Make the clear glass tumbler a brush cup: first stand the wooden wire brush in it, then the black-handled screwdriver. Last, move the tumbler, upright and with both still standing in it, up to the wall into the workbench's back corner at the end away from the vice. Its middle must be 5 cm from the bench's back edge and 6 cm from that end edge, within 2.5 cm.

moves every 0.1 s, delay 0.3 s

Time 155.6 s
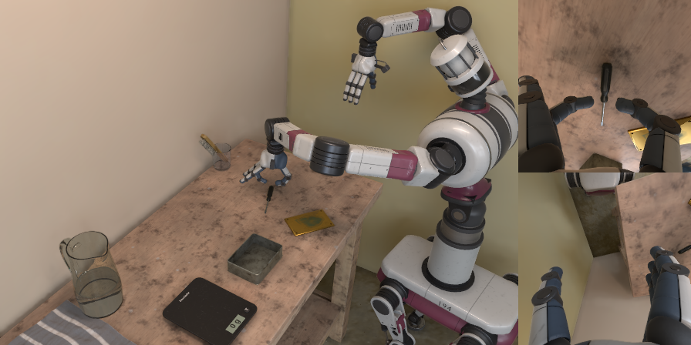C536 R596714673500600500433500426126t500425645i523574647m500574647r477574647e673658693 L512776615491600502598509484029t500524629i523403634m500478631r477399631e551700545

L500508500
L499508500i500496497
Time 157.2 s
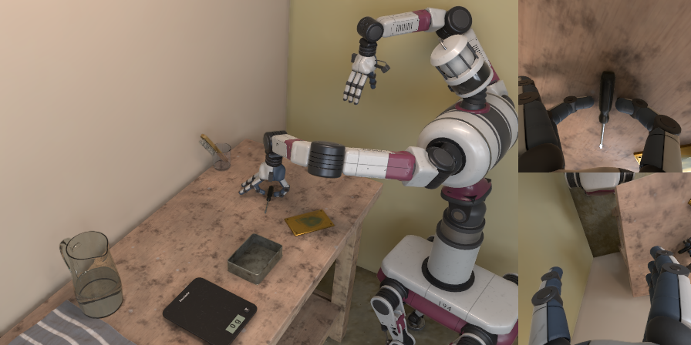C536 R596714673500600500433500426126t500425645i523574647m500574647r477574647e673658693 L511789615491600502598509484028t500524629i523399631m500478631r477399631e549704547

Lm500505500
Lt500497500m500505500
Lt500497500m500505500
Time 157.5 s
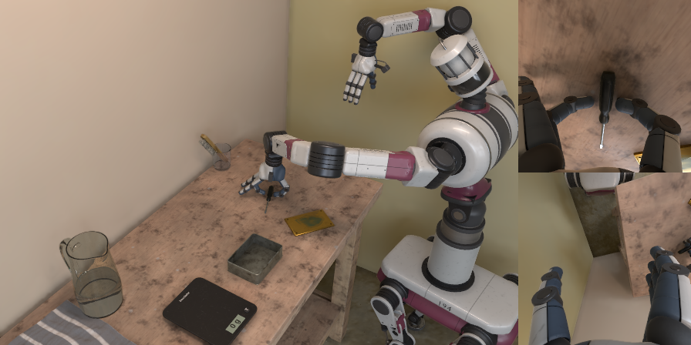C536 R596714673500600500433500426126t500425645i523574647m500574647r477574647e673658693 L511789615491600502598509484027t500523629i523399631m500479631r477399631e549704547

Lt500497500m500505500
Lt500499500m500501500
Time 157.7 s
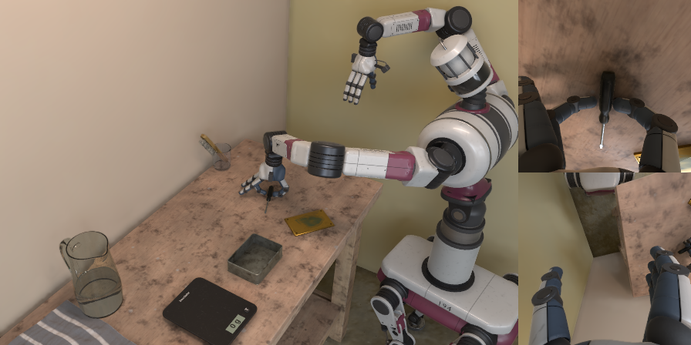C536 R596714673500600500433500426126t500425645i523574647m500574647r477574647e673658693 L511789615491600502598509484019t500520629i523400631m500483631r477400632e549704547

Lt500497498i500499499m500507496r500499499
Lt500493495i500502502m500514491r500502501
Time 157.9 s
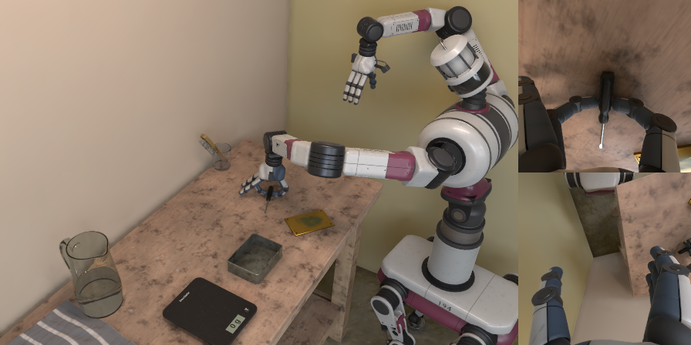C536 R596714673500600500433500426126t500425645i523574647m500574647r477574647e673658693 L511789615491600502598509484016t500519629i523400631m500485631r477400632e549704547

Lt500489493i500505504m500519487r500505504
Lt500491494i500506505m500516490r500506504
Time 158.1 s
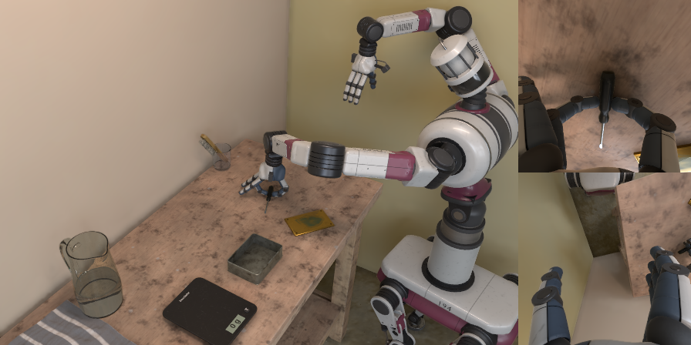C536 R596714673500600500433500426126t500425645i523574647m500574647r477574647e673658693 L511789615491600502598509484015t500518629i523400631m500486631r477400632e549704547

Lt500492496i500506504m500513494
Lt500494498m500509497
